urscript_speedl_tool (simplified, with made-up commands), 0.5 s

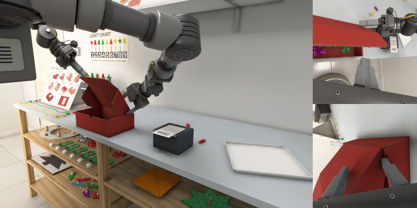R -143 226 957, -64 57 52, 46 82 -34, 68. L -314 75 901, 68 73 2, 51 -45 -73, 0. Base. Camera 1149, 0 22 97, 100 -1 0

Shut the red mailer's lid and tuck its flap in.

right: speedl(in_tool([0.000, 0.000, 0.000, 0.00, 0.00, 0.00]), a=5)
right: rq_move(93)
left: speedl(in_tool([0.034, 0.064, 0.061, -0.04, 0.00, -0.01]), a=5)
left: rq_move(255)
set_base([0.000, 0.000, 0.000])
